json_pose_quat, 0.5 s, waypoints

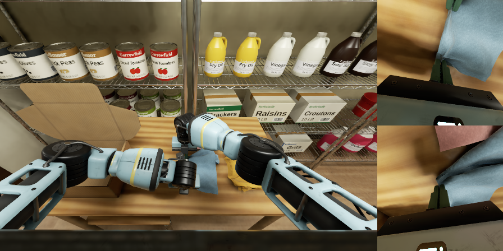R 497 22 833, -20 4 -98, -1 -100 -4, 2. L 373 20 829, 27 4 -96, -1 -100 -4, 3. Base. Head 0 44. Camera 106 0 1438, 72 0 -69, 0 -100 0
{"right": {"position": [0.497, 0.022, 0.833], "rotation": [0.018, -0.995, 0.002, 0.103], "gripper": 0.002}, "left": {"position": [0.373, 0.020, 0.829], "rotation": [0.020, -0.991, 0.006, -0.136], "gripper": 0.003}, "base": [0.000, 0.000, 0.000], "head": [0.001, 0.768]}

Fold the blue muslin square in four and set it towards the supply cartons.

{"right": {"position": [0.497, 0.030, 0.847], "gripper": 0.036}, "left": {"position": [0.373, 0.029, 0.844], "rotation": [0.019, -0.991, 0.007, -0.136], "gripper": 0.036}, "head": [0.001, 0.767]}
